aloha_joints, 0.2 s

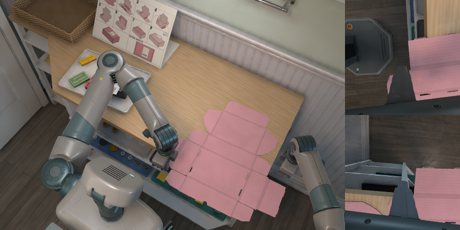R joints 102 59 -100 100 -85 88 -48, 600 -397 896, 2 1 -100, -100 3 -2, 0. L joints 102 17 -93 134 -82 82 32, 367 14 899, 1 -1 -100, 100 10 1, 0. Torso joints 598. Base. Camera -110 -291 2224, 45 27 -85, 54 -84 2
[1.780, 0.292, -1.623, 2.342, -1.437, 1.437, 0.564, 0.00, 1.773, 1.028, -1.739, 1.745, -1.477, 1.541, -0.831, 0.00, 0.598, 0.000, 0.000, 0.000]

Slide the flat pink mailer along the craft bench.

[1.781, 0.286, -1.624, 2.338, -1.430, 1.442, 0.564, 0.00, 1.767, 1.004, -1.727, 1.793, -1.469, 1.547, -0.889, 0.00, 0.598, 0.000, 0.000, 0.000]
